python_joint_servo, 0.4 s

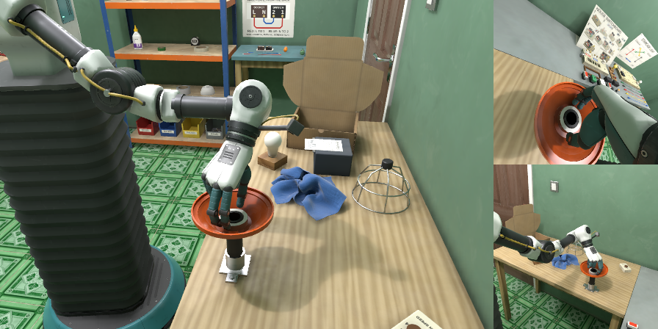R joints 44 16 44 -24 -103 108, 496 -488 143, 0 0 -100, -56 -83 0, 55, tips 9 11 124, 24 83 125, 6 81 125, -10 43 56, -22 42 51. Torso joints 448. Base. Camera 496 -1055 574, 4 87 -49, 100 -6 -1
arm.servo_j([0.777, 0.281, 0.773, -0.416, -1.800, 1.893])
arm.gripper.move(0.055)
arm.move_thumb(0.009, 0.011, 0.124)
arm.move_index(0.024, 0.083, 0.125)
arm.move_middle(0.006, 0.081, 0.125)
arm.move_ring(-0.010, 0.043, 0.056)
arm.move_little(-0.022, 0.042, 0.051)
torso.move(0.448)
base.move(0.000, 0.000, 0.000)

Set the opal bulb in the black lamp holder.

arm.servo_j([0.788, 0.296, 0.890, -0.424, -1.914, 1.828])
arm.gripper.move(0.073)
arm.move_thumb(0.015, 0.003, 0.125)
arm.move_index(0.024, 0.090, 0.125)
arm.move_middle(0.006, 0.091, 0.125)
arm.move_ring(-0.010, 0.040, 0.062)
arm.move_little(-0.021, 0.040, 0.057)
